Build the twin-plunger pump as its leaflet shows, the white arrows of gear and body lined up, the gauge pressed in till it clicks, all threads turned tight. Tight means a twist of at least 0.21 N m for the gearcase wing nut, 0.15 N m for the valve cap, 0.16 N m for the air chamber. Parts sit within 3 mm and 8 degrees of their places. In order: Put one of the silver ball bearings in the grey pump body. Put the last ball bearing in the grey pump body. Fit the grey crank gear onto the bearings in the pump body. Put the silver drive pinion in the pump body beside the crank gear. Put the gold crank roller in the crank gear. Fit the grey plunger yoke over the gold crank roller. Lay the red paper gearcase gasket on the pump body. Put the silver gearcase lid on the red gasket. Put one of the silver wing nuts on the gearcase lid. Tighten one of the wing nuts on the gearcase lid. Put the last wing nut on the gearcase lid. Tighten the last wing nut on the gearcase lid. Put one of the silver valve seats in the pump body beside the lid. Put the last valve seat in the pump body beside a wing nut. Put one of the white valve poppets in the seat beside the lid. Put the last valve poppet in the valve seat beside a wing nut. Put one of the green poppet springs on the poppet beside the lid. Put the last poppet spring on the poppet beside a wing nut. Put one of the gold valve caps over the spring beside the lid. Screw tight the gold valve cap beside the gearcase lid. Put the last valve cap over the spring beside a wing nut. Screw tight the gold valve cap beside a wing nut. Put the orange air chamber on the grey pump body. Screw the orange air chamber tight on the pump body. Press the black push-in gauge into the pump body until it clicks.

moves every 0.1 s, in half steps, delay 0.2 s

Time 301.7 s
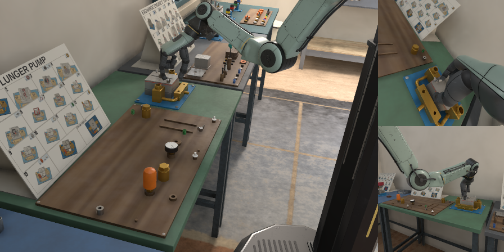C529 R493641607500600500403500476025t519528648i519592651m508553589r487548580e577599555

R522500485i500492499
R516502475i501490499
R507502467i501491499
R496504461i501492499
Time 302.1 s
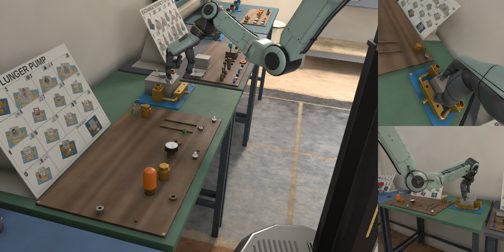C529 R498640606500600501403500477025t519527648i519591651m508553589r487548580e580601553

R482502470
R474502482
R471502498i499503500
R472502506i499505500
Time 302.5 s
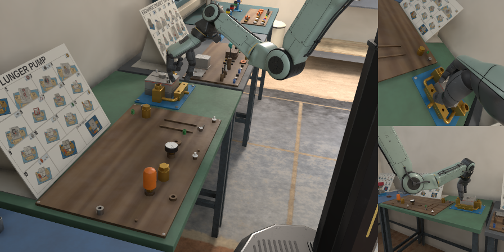C529 R496641599500600500403500477019t519527648i520579649m508553589r487548580e580602549

R478500515i498507501
R486500525i498509502
R493500533i497511502
R504502533i498509501
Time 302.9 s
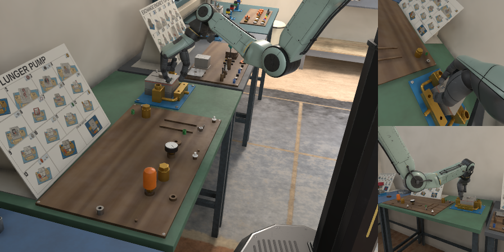C529 R492641600500600500403500476019t519528648i521579649m508553589r487548580e577600553

R512502527
R522500518i499501500
R528500507i499498500
R528500496i500495500
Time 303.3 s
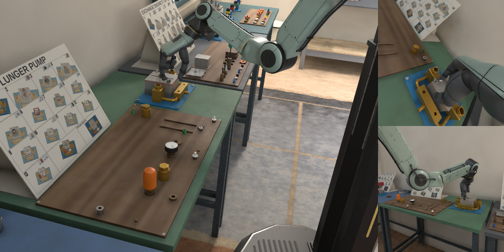C529 R493641606500600500403500476025t519528648i519591650m508553589r487548580e577599555

R525500486i500493499
R519502478i500491499
R510502470i500491499
R499502462i501490499
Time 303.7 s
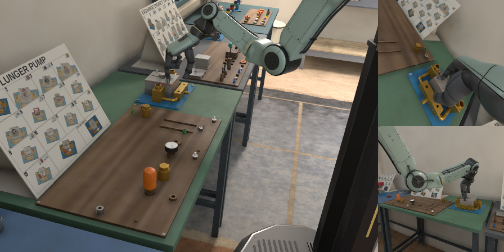C529 R498641606499600501403500477025t519527648i519591651m508553589r487548580e581601552

R487502466
R476502475
R471502492
R472502504i499504500
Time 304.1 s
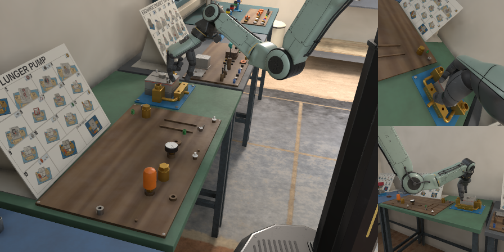C529 R497641600500600500403500477019t519527648i520579649m508553589r487548580e581602549

R479500508i498506501
Ri498508501
R497500503i498509501
Ri498507501
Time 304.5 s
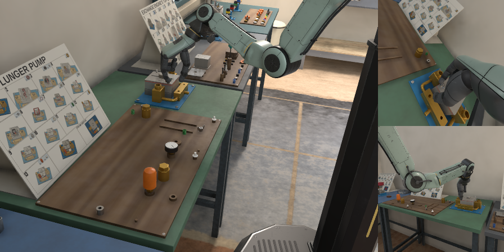C529 R492641600500600500403500476019t519528648i521578649m508553589r487548580e578601551

Ri498507501
hold
R496502508
R495502515
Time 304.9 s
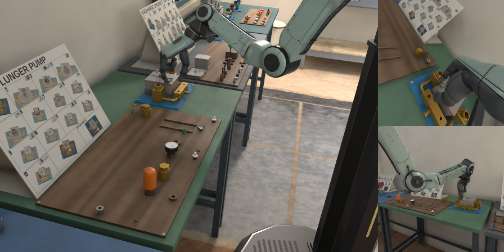C529 R492641600500600500403500476022t519528648i520585650m508553589r487548580e578601551

R502502523
R512502527
R519502527
R522502524i499497499
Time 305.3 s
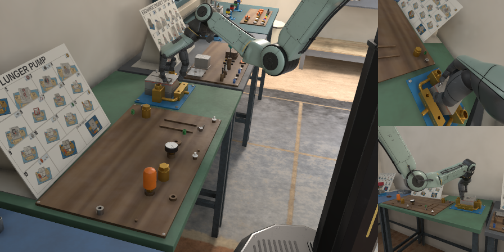C529 R492641603500600500403500476024t519528648i519589650m508553589r487548580e577600553

R521502522i499492499
R520502518i500487499
R519502516i500483499
R521502516i501479498
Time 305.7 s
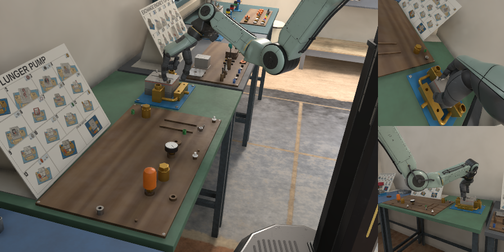C529 R495641605499600499403499475030t519527648i519599651m508553589r487548580e578600554

R520502514i501475497
R518502514i502471497
R518502513i502467496
Ri503464495
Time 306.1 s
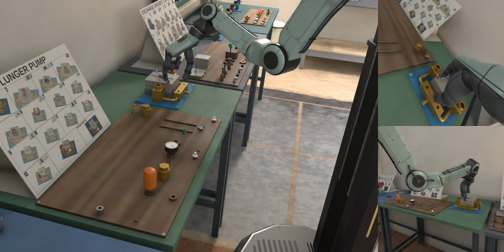C529 R496641606499600500403499475031t519527648i519602651m508553589r487548580e579600554

Ri504461494
R516502509i505459492
Ri506458491
Ri506457490
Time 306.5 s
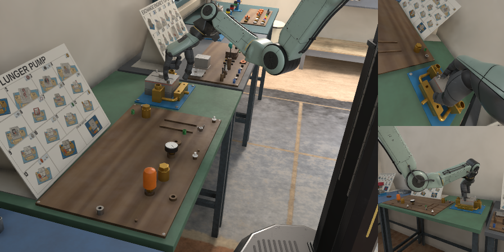C529 R496641607499600500403499475029t519527648i518599651m508553589r487548580e579600554

Ri506456489
Ri507456488
R514500503
R493498498
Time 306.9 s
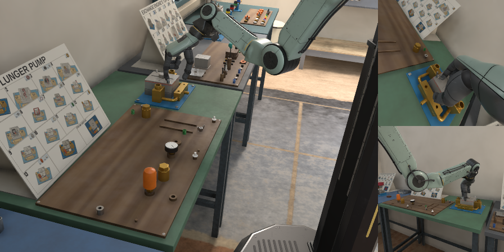C529 R496641607499600500403499476027t519527648i518593651m508553589r487548580e579600554

R475492486i504475491
R463480488i496520507
R467480491i495529510
R484480497i495526508
